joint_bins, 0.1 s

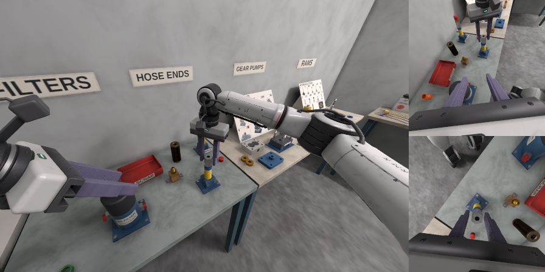R joints 90 25 -80 74 -93 99 -90, 551 -143 952, 0 0 -100, 66 75 0, 45. L joints 73 53 -45 134 -95 87 29, 409 110 1064, 41 -45 -79, -74 -67 0, 56. Torso joints 338. Base. Camera 156 -23 1328, 82 -21 -54, -25 -97 0

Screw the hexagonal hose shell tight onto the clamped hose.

128 128 128 128 128 128 128 10 128 128 128 128 128 128 128 112 128 128 128 128
